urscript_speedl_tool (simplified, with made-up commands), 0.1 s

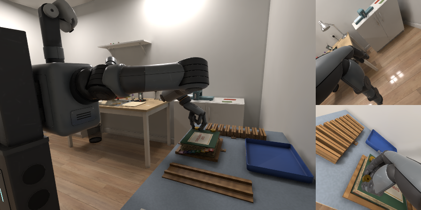R 197 280 810, -1 100 1, 86 1 -52, 18, tips 17 28 123, 25 62 124, 6 62 124, -13 42 56. L -239 116 1186, 0 100 0, -51 0 -86, 96, tips 17 13 122, 29 -106 123, 6 -107 125, -18 -107 121. Base. Camera 348, -1 19 98, 100 3 0

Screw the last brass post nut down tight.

right: speedl(in_tool([0.000, -0.004, -0.005, -0.02, 0.00, 1.07]), a=5)
right: rq_move(247)
right: set_thumb([-0.006, -0.055, 0.020])
right: set_index([0.000, 0.027, 0.015])
right: set_middle([0.000, 0.025, 0.016])
right: set_ring([-0.001, 0.010, 0.001])
left: speedl(in_tool([0.000, 0.000, 0.000, 0.00, 0.00, 0.00]), a=5)
left: rq_move(0)
left: set_thumb([0.000, 0.000, 0.000])
left: set_index([0.000, 0.000, 0.000])
left: set_middle([0.000, 0.000, 0.000])
left: set_ring([0.000, 0.000, 0.000])
set_base([0.000, 0.000, 0.00])
